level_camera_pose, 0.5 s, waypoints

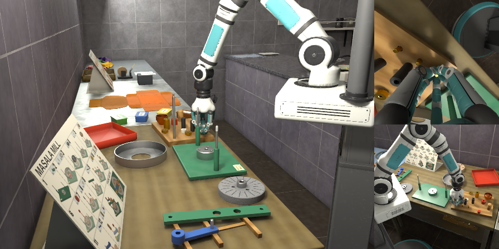R 65 483 1450, 0 100 0, 3 0 -100, 2, tips 0 -9 146, 8 -3 148, 5 7 146, -6 7 148, -9 -3 147. Base. Camera 1375, 0 30 95, 100 1 0
R516621613500600500503500400002t500500500i500500500m500500500r500500500l500500500 B500500500

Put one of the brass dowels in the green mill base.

R520603607500600500502500400043t500530474i459514454m475466459r525465454l541514456
